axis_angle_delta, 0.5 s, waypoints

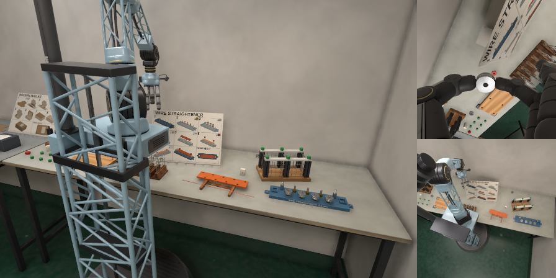R 496 200 314, 1 1 -100, -78 -62 -1, 28, tips 0 -29 157, 30 96 176, 0 23 160, -30 94 176. Base. Camera -694 -687 653, 85 38 -36, 41 -91 2

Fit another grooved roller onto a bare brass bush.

position: -5.4 -19.3 0.1; rotation: -0.05 0.05 -1.00 6.8; gripper: 1.4; thumb: 0.0 0.4 -0.2; index: 0.0 0.0 0.0; middle: 0.0 -0.8 -0.3; ring: 0.0 0.0 0.0
base: 0.0 0.0 0.0
